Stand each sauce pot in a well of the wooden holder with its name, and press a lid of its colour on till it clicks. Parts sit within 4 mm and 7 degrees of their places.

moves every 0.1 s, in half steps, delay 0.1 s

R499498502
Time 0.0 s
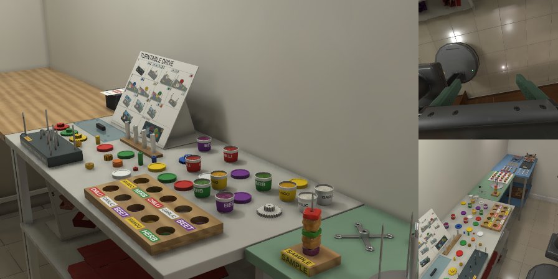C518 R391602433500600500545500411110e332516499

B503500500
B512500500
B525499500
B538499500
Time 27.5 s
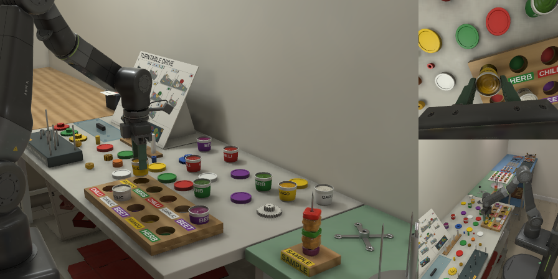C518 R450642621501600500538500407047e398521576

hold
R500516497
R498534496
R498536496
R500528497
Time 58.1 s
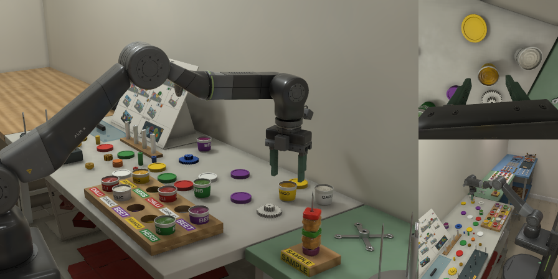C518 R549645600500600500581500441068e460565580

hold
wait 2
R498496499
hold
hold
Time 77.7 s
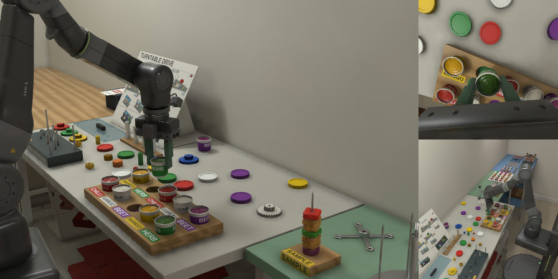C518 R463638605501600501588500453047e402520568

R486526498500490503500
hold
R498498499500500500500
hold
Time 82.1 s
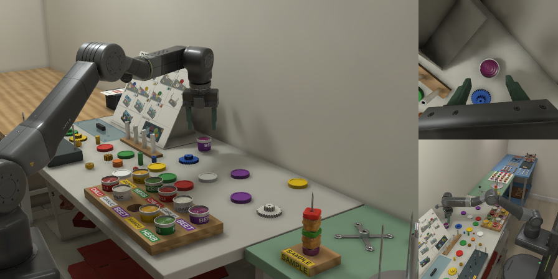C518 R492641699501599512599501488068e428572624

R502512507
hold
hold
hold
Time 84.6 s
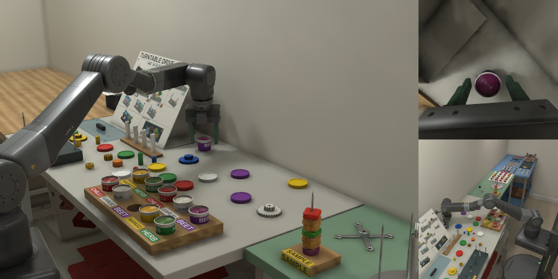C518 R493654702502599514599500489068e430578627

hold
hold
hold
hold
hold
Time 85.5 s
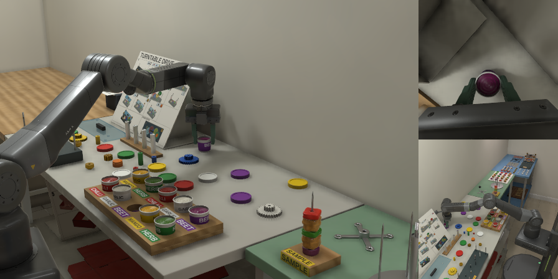C518 R493653702501599514599500489047e429578627

R493420474500502500500
R484420450
R475442424500504500500
R467466405500506500500
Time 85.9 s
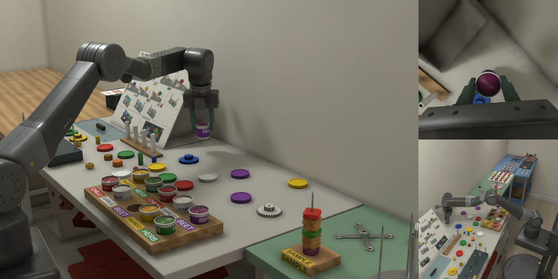C518 R491639697502599514599500488047e427567622

R466484397
R468494395500504500500
R466498397499506502500
R465498395499506502500
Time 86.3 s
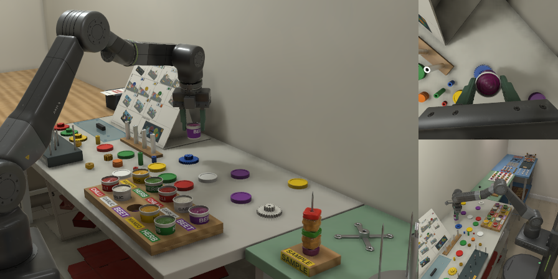C518 R484635676502599515599500484047e420546606

R465496395500504500500
R465496395500504500500
R465498395497504500500
R468498395497506500500
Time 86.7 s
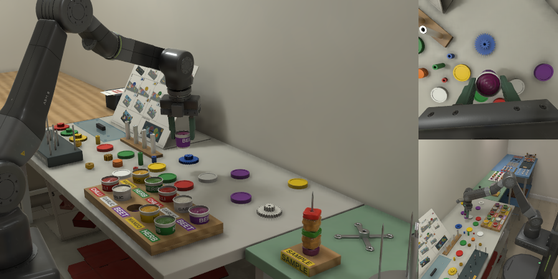C518 R477635654503599515598500481047e413533592

R466498397
R466498397500504500500
R466498397500506500500
R466498397500506500500
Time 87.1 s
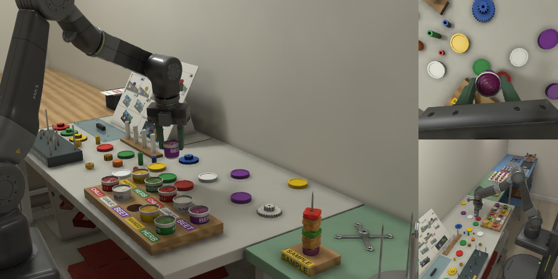C518 R470635632503599514597500477047e406524578

R465498398499504502500
R463498397499504502500
R465498398500506500500
R466498397498506499500
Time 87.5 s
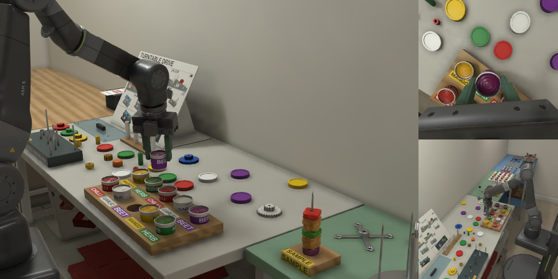C518 R463635610503599514596500474047e399518565

R466498397
R467504399499504502500
R467514405499506502500
R473524423
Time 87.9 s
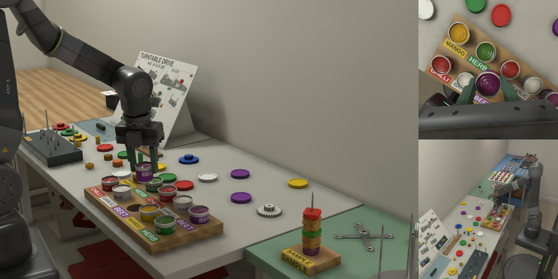C518 R455635588504599514595500470047e389515553

R483534452498502499500
R494530476
R498516493
hold
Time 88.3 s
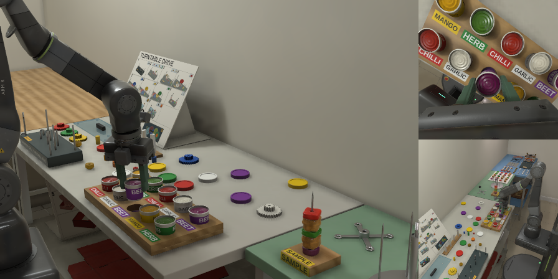C518 R452641577505599513595500468047e389515551

hold
hold
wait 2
R502502501
R500502503
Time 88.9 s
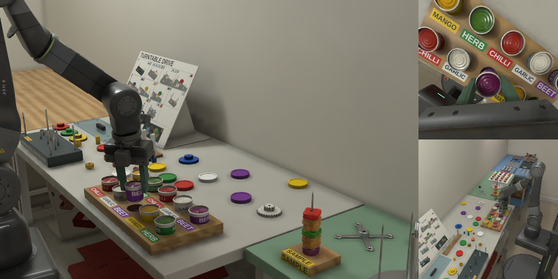C518 R451642577505599513595500468047e389515551

hold
hold
hold
R500516497
R498534496502500501500
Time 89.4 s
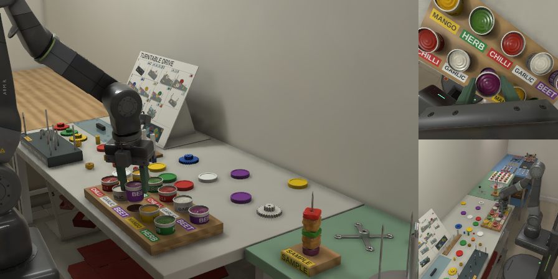C518 R452642577505599513595500468047e389515552

R498538499
R498530499
R498520499
R498514499
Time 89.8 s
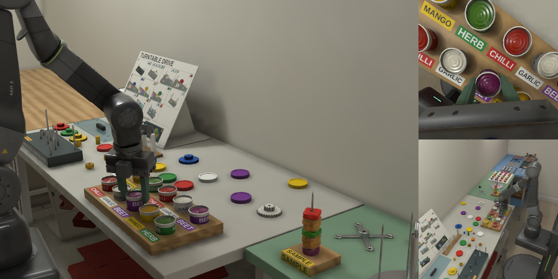C518 R451649577504599514595501468047e396516555

hold
hold
hold
R500500500500500500527
hold
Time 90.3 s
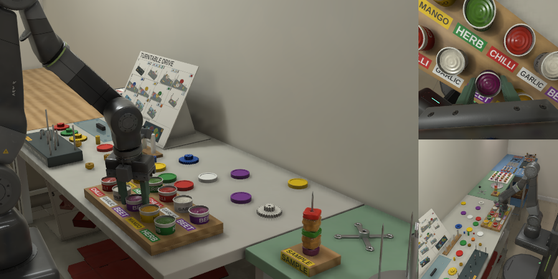C518 R451651577504599514595501468047e397517556

hold
hold
hold
hold
R498488499
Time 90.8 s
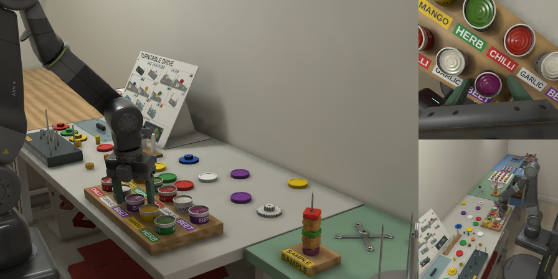C518 R452651577504599514595501468074e398517556

R500466500
R508446512
R524438533497500500500
R541448557494498501500
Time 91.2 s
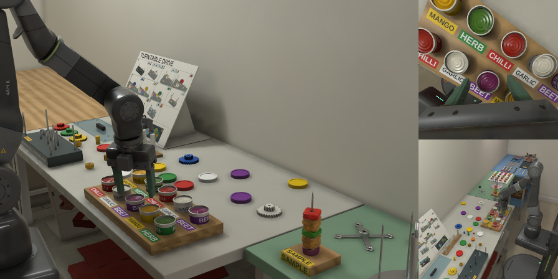C518 R453643578504599514595500468074e392515554

R554470576496498502500
R560490584496498502500
R563498586496498502500
R563500586496498502500
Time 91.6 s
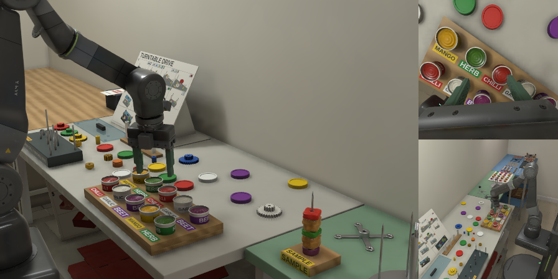C518 R465637595503599510595500469074e397517559

R562500585496498502500
R562500585494498501500
R561500587494498501500
R561500587
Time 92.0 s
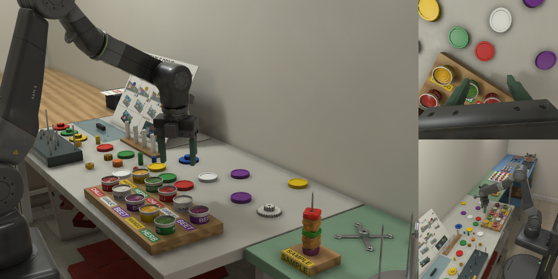C518 R478637613501600505596500471074e410523573

R562500585497498500500
R558510580496498502500
R552526575496498502500
R541540557497498500500
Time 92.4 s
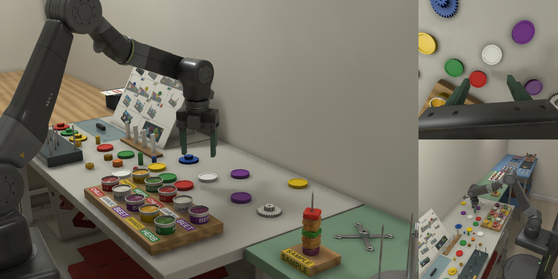C518 R491639632500600502596501472074e421533586

R524548530498500499500
R508538509
R500516500
hold
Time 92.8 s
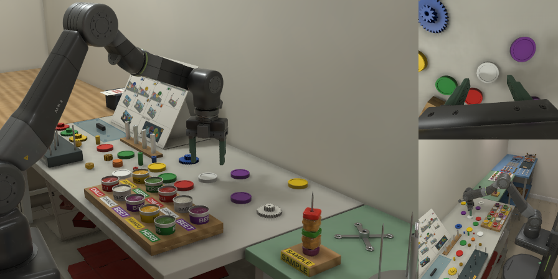C518 R496648638500600500596500472074e428542595

hold
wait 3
R498498496
hold
hold
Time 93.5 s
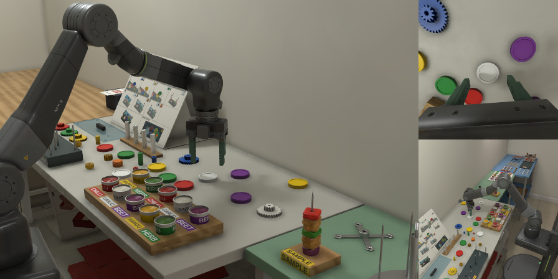C518 R496648638500600500596500472074e428542595

R498498499
R498502499
R497522500500498500500
R497544500
R498550499
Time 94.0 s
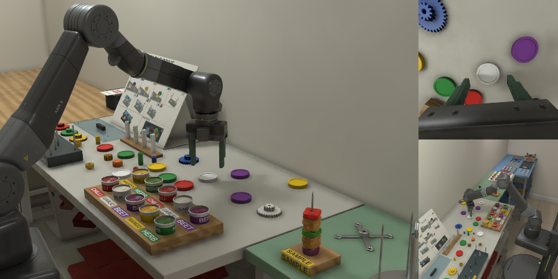C518 R496651638500600500596500473074e429543595

R498540499
R498526499498500499500
R498516499
R498508499500500500500
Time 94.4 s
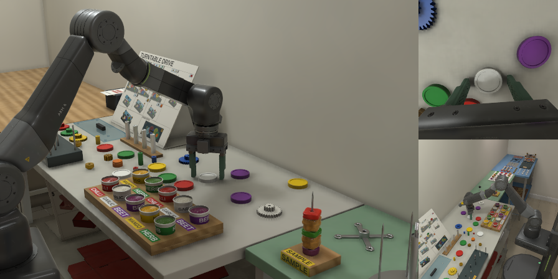C518 R496659638500600499596500473074e431546598

hold
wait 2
R500498497500500500472
hold
R498498499
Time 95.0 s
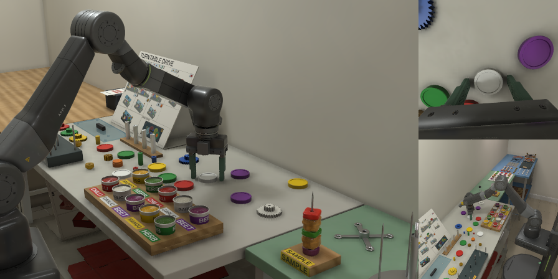C518 R496660638500600499596500473074e432547598

hold
hold
hold
R500486497
R500464497
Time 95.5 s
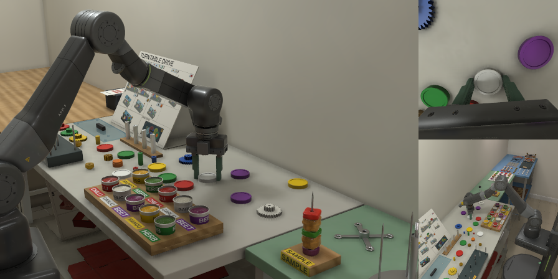C518 R496660638500600499596500473056e432547598

R498440490
R492420475500502500500
R488420449500506500500
R483438421500508500500
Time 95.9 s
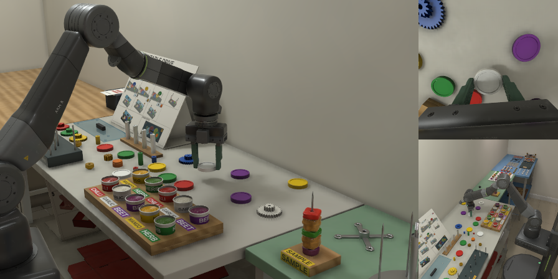C518 R495649636500600500596500473056e428541594

R480464402500508500500
R476484397499508502500
R476496394499508502500
R477498393500508500500
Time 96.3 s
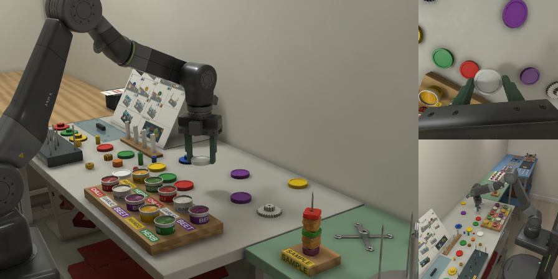C518 R491640617500600500594500467056e422531581

R476498391500508500500
R475498393500510500500
R476500394499510502500
R478500396497508500500
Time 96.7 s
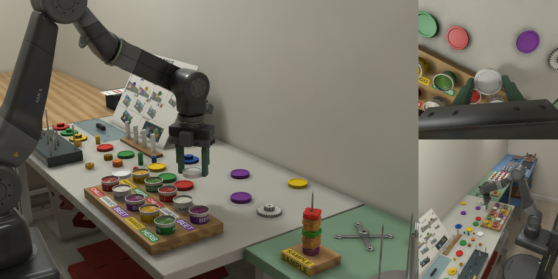C518 R486640594500600501592500461056e417525569

R479502410498506499500
R482504431500506500500
R489504457
R495502481
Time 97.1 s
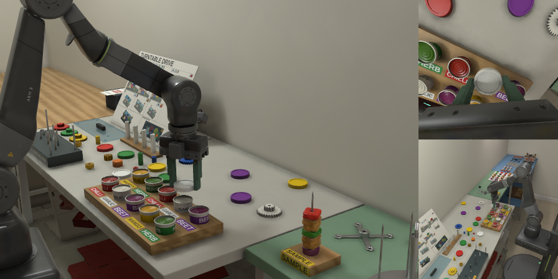C518 R482640575500600500590501456056e413522561

R498500496498500499500
hold
hold
hold
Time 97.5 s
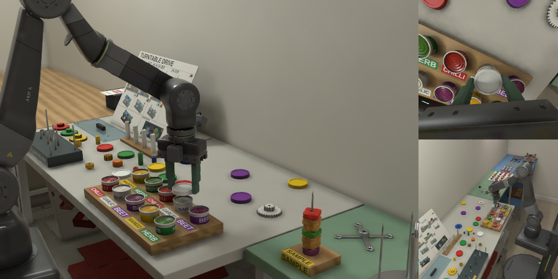C518 R482641573500600500590500455056e413521560

R497512500
R494526501
R496530499
R497524500
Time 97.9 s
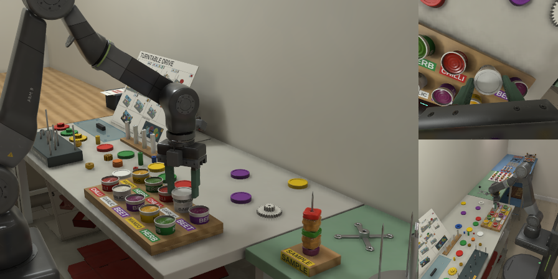C518 R481644573500600500590500455056e414522561

R500516500
R500510500
R498512499
R497518500
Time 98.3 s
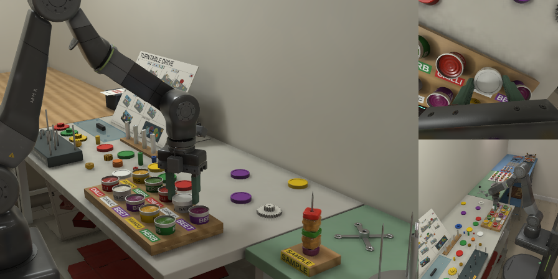C518 R481648573500600500590500456056e417523562

R497526500
R498530499
hold
hold
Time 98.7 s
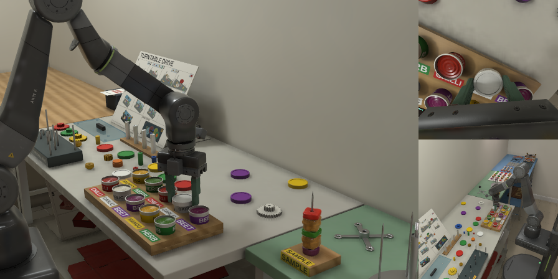C518 R481649573500600500590500456056e418524563

R498514499
R498508499
hold
hold
R498508499500500500519
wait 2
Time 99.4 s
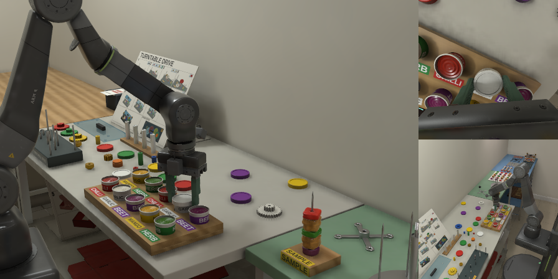C518 R481649573500600500590500456055e418524562

hold
hold
hold
R496494499
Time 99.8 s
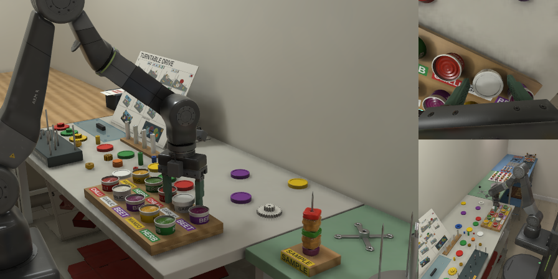C518 R481650573500600500590500456074e419524563

R497474500
R505452504500502500500
R529442521500508500500
R555446543500514500500
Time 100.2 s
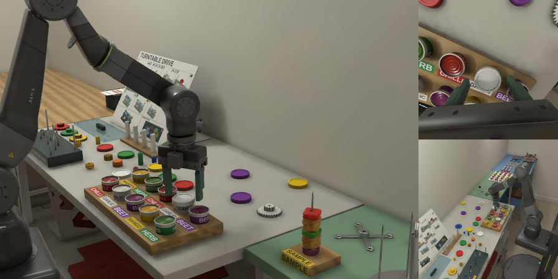C518 R482644574500600500589500454074e416523561

R575466560500518500500
R586486566500518500500
R589498569500520500500
R589504569500520500500
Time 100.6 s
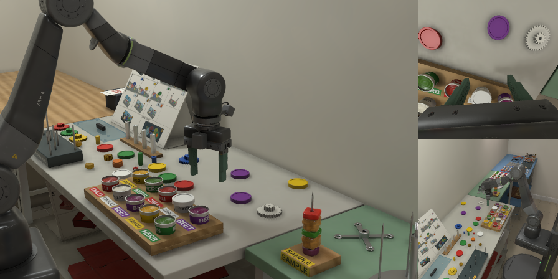C518 R499637586499600500582500443074e422527566

R583516566501518498500
R574532559501518498500
R547544537501514498500
R524548518501508498500
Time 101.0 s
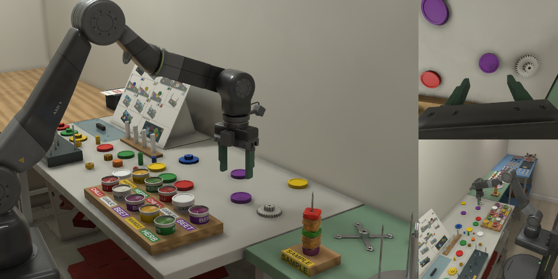C518 R516642600499600500574500432074e437538576

R506530505501504498500
hold
hold
hold
